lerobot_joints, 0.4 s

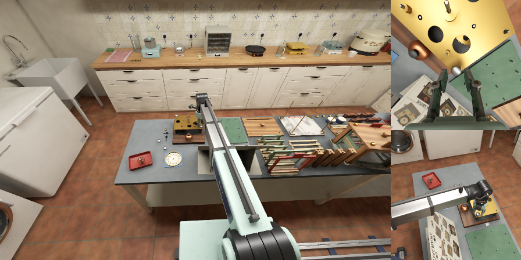R joints -7 86 148 148 0 -86 135, 799 93 125, 0 0 -100, 79 -62 0, 37. Torso joints 711. Base. Head -2 48. Camera 34 166 900, 67 -3 -74, -4 -100 0
{"j1.pos": -7.1, "j2.pos": 86.3, "j3.pos": 148.3, "j4.pos": 148.3, "j5.pos": 0.0, "j6.pos": -86.3, "j7.pos": 135.2, "grip.pos": 38, "t1.pos": 711.0, "forward.pos": 0.0, "left.pos": 0.0, "turn_left.pos": 0.0, "pan.pos": -2.5, "tilt.pos": 47.6}

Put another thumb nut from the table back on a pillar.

{"j1.pos": -12.2, "j2.pos": 87.7, "j3.pos": 147.8, "j4.pos": 147.8, "j5.pos": 0.0, "j6.pos": -87.6, "j7.pos": 114.6, "grip.pos": 38, "t1.pos": 711.0, "forward.pos": 0.0, "left.pos": 0.0, "turn_left.pos": 0.0, "pan.pos": -2.5, "tilt.pos": 47.6}
